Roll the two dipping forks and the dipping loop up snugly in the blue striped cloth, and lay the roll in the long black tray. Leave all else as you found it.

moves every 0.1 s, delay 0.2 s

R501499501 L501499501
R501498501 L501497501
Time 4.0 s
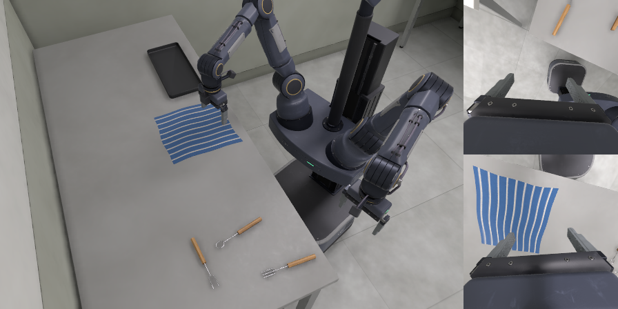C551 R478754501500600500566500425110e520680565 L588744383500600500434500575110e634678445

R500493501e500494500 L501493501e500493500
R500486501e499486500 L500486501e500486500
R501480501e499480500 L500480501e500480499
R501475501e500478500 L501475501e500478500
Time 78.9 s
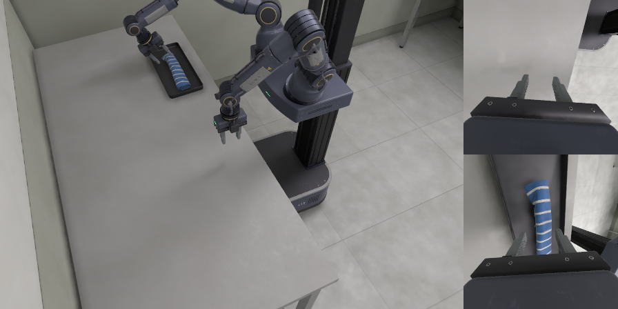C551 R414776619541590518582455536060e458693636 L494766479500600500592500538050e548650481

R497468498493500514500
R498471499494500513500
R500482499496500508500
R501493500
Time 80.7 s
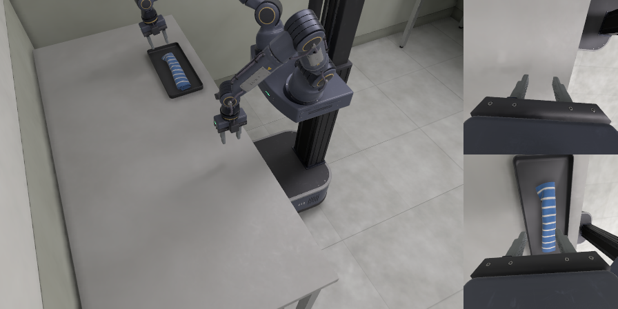C551 R412758618512599505591486540060e471672647 L493766479500600500592500538050e548650481

done
